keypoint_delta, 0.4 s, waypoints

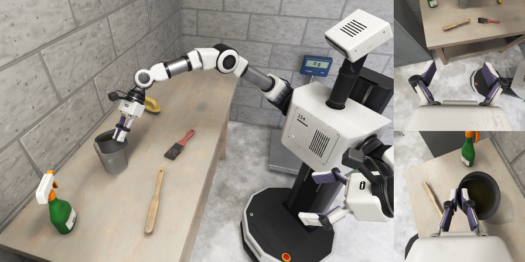R -271 570 641, -39 69 -61, -82 4 57, 8. L 230 435 300, -62 65 43, 52 -7 85, 96. Camera 1693, 0 65 76, 100 0 0

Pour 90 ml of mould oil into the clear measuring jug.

R501500501492499504506499494 L500500500500500500500500500
